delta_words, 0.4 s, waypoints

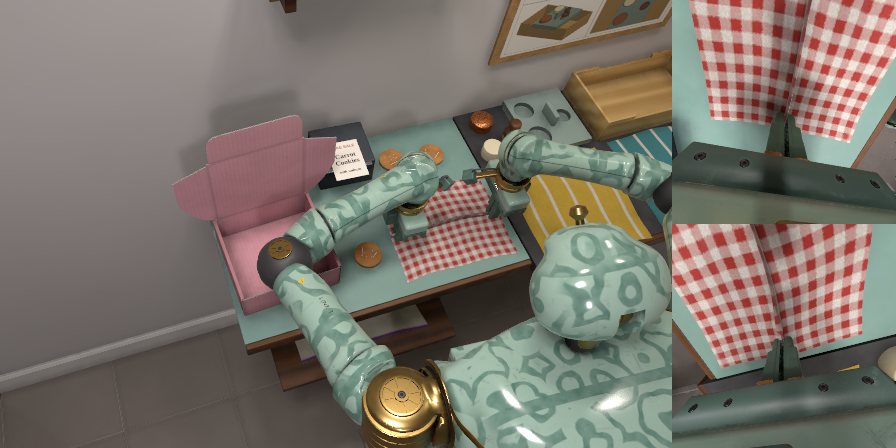R 398 1132 722, -1 100 1, -27 -2 96, 2. L 193 1132 661, -1 100 0, 28 1 -96, 2. Base. Camera 1145, 5 86 51, 100 -5 0

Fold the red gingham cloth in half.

R left 12 up 62 away 31 tipaway 7 tipleft 2 close 2 L left 14 up 62 away 30 tipaway 7 tipleft 2 open 3 B500500500
